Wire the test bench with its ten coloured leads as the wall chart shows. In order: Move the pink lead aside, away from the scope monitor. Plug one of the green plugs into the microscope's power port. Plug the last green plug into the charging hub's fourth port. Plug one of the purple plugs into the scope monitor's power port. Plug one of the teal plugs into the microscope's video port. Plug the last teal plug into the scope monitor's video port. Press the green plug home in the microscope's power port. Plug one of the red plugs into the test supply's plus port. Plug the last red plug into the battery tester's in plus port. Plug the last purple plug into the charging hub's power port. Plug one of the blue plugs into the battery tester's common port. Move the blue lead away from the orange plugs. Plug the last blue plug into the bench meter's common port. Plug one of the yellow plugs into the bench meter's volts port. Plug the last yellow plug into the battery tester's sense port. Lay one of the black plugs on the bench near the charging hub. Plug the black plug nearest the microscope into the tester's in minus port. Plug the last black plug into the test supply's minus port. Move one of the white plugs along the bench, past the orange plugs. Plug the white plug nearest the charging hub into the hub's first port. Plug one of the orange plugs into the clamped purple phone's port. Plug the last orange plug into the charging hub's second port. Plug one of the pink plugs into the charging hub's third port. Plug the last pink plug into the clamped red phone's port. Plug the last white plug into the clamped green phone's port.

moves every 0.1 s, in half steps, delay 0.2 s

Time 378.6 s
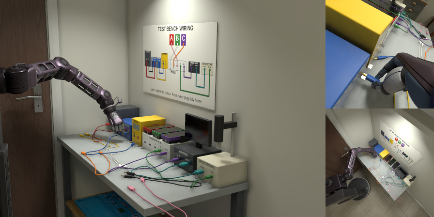C511 R450619708519595526551514415001t513530604i513549606m506538553r491536547l482535543e378537694

R505498503t503515495i503484494
R505498505500504500500t503516494i503482492
R505498505t504518493i503480491
R507498505500504500500t504520492i503479490
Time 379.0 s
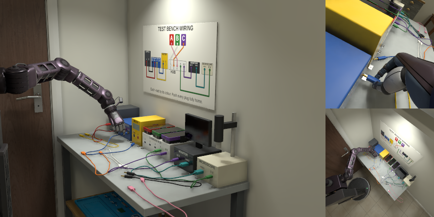C511 R451619709519595526549513414000t511531604i514549606m506538553r491536547l482535543e379538694

R505498503t505521491i504478490
R505496505502504500500
R507498505
R509498505500502500500
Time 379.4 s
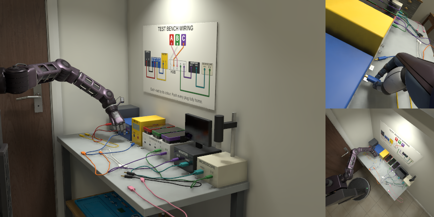C511 R452619710520595525546513412000t510531604i514548606m506538553r491536547l482535543e380539694

hold
R505500505
R505500505502500498500t508520492
hold
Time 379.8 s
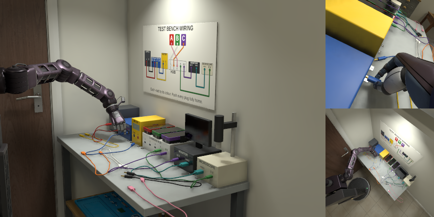C511 R453619710519595524544513411000t509532604i514549606m506538553r491536547l482535543e381540694

hold
R502498502t510524489i505474487
R500500498500500500500t508519492i504479491
R500500498t502507498i501493498
Rt499499500i500501500
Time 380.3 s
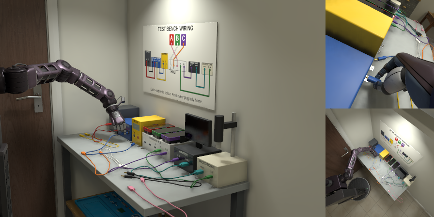C511 R453619710520595524544514411000t510531604i513548606m506538553r491536547l482535543e381540694

Rt499497500i500503500
R500498498t500496500i500505500
Rt503494500i500506499m500498503r500500501l500500502
Ri500504499m500499503r500499505l500499503
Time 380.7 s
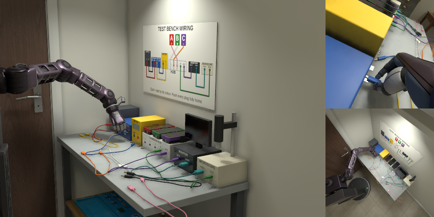C511 R453619710520595524544514411003t509529604i513550606m506538553r491536547l482535543e381540694

Rt503498500i500501499m500499506l501498505
Rm500500504r500499502l500499503
R493500495502496498500t501501500r500500502l500500503
R489500494502494498500m500500502
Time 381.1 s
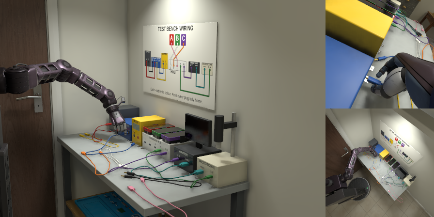C511 R453619710520595524544513411009t511524604i513555605m506536556r491535550l482534545e381540694

R487500492502492498500
R487500492502492498500m500500502r500500502
R487500492502492498500m500500502l501500501
R487500494502494498500
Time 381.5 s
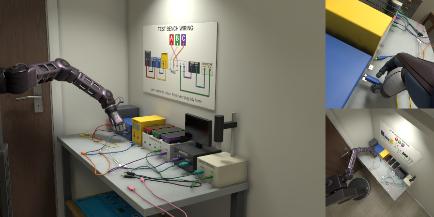C511 R452619709520595526546514412008t512524604i513555605m506536560r491535553l482533549e379538694

R491500495
Rr500499501l500499501
hold
Rt500504500i499497500
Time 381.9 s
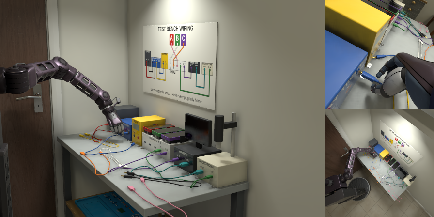C511 R449619708520594527551514415008t512524604i513555605m506536562r491534555l482533550e376536695

hold
Rt500504500i500496500
Rt500504500i500496500
Rt500504500i500496500
Rt500504500i500496500
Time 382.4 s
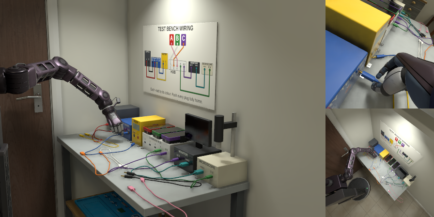C511 R449620708520594527551514415004t512528604i513552605m506536562r491534556l482532551e376536695

Rt500504500i501496500
Rt500504500i501496500
Rt500504500i501495500
Rt500505500i500495499
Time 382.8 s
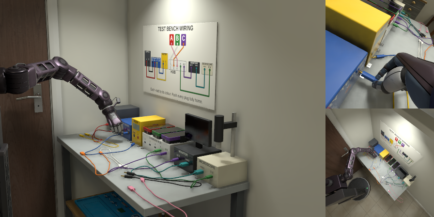C511 R449620708520594527551514415000t513532604i513547605m506536562r491534556l482532551e376536695

Rt500507499i501493498
Rt500508499i501493498
Rt500503499
Rt501511496i502490496r500500499l500500499
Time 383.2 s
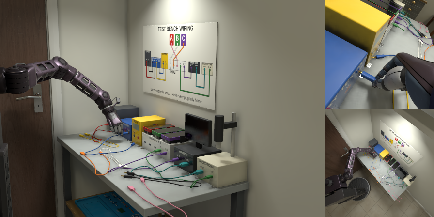C511 R449619708520594527551514415000t512534606i513546606m506536562r491534556l482532551e376536695

Rt502518494i503483494m500500498r500500497l501500498
Rm500500497
Rt502520493i504481492r500500497l501501498
R502498500t502517494i502486494m500500497l501500498
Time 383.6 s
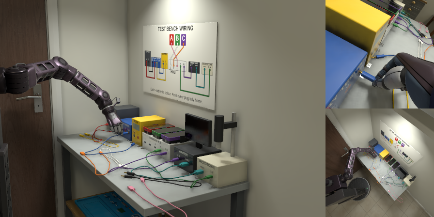C511 R449619708520594527551514415000t513535605i514545606m506536561r491534554l482532550e376536695

R502498502t503518494i502487494r500500498l501500498
R507498503500502500500t503520493i502484493m500500497r500500498l500500498
R511498506500506500500t504523491i502481491r500500498l500500498
R512500508500508498500t505525489i503478488m500500497r500500498l500500498
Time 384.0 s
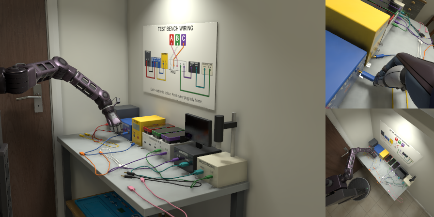C511 R449619708520594527551514415000t511537605i516542605m506537558r492534552l483533547e376536695

R510500511502508498500t506528488i504476487r500501498
R510498511502508498500t508530486i506474485l500501498
R514500510502508498500t508531485i506473484m500500498r500501499
R516500511502506498500t508530485r500501499
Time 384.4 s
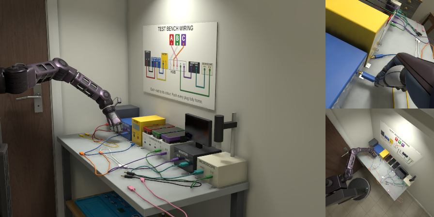C511 R449619708521594525546513412000t508538605i514541605m505538556r492534549l482533545e377538695

R516500513502504498500m500500498l500501499
Rr500501499
hold
R516502511504498497500r500501499l500501500
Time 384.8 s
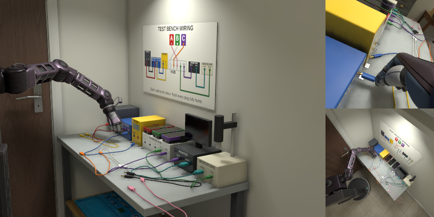C511 R449619708522595524541513410000t508540604i514542605m505539555r492535548l482534543e378540695

hold
hold
hold
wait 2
R516500513
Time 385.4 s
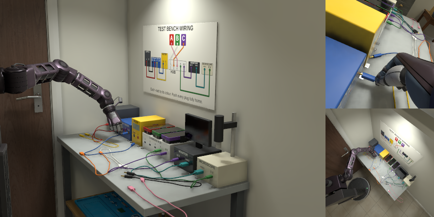C511 R449619709522595524541513410000t508540604i514542605m505539555r492536547l481535543e378540695

hold
R516502513
hold
R518500511
hold
R518502513
hold
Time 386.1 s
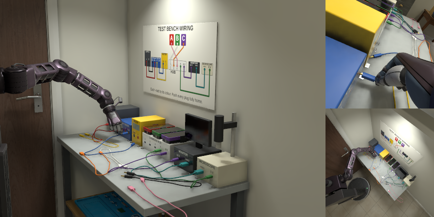C511 R449619709522595524541513410000t508540604i514542605m505539555r492536547l481535543e378540695

hold
R516500513
hold
R514500514
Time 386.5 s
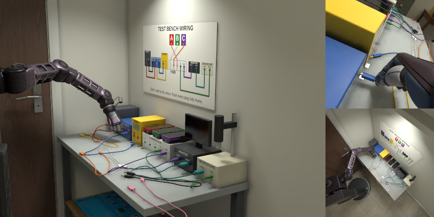C511 R449619709522595524540513410000t508540604i514542605m505539555r492536547l481535543e378540694

R514498514
hold
R512498510
hold
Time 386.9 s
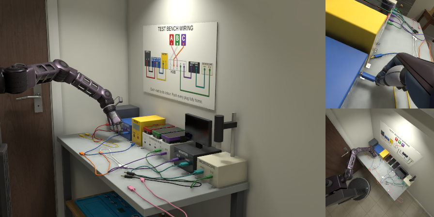C511 R450619709522594524541513410000t507540604i514542605m505539555r492536547l481535543e378540695

hold
R509498507
hold
hold
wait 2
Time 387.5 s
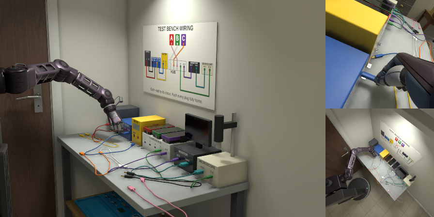C511 R450618710522594524541514410000t507541604i514541605m505539555r492536547l481535543e378540695

hold
R509498505
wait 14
Rt509527486
hold
hold
hold
hold
R504500501
R500500498500500498500t509527487
R500500498t508517492i504482490m500499500r500499501l500500501
Rt506499499i500500498m500499502r500498505l501498504
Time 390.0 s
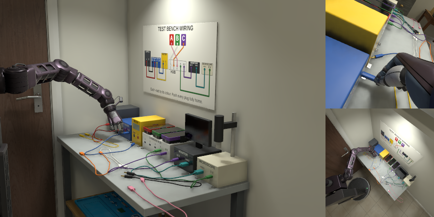C511 R450618710522594525541514410000t507541604i514541605m505539555r492536547l481535543e378539695

R500498498t505486501i498513501m500497505l501497505
Rt506484500i498515501m500499504l501498505
Rt505488500i498516501m500500503r500500502
Ri498516502m500500502r500500502l500500502
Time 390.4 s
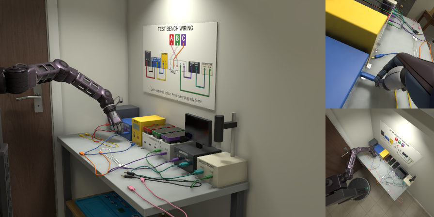C511 R450619710523594524541513410000t507537604i514541604m505538556r492534550l482534545e377539695

Rt500499500i498515502m500500502
Ri498515503r500500502l500500501
Ri498516503m500500501
Ri498516503r500500502
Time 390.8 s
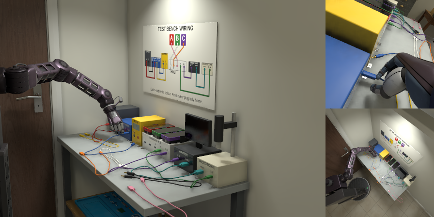C511 R450619710523594524541513410006t513524604i514549603m505537561r492534553l482532549e377539695

Ri497517503
R501498492i497517503
R498488490i497518502
R494476487i497518502
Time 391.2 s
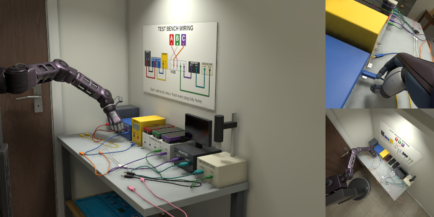C511 R450618711523594525542513410007t513524604i514551604m505537562r492534555l482533550e377539695

R486466480500498500500
R477456482500494500500i500501500
R464450480500490500500i502489499
R455446475500484500500i502487499
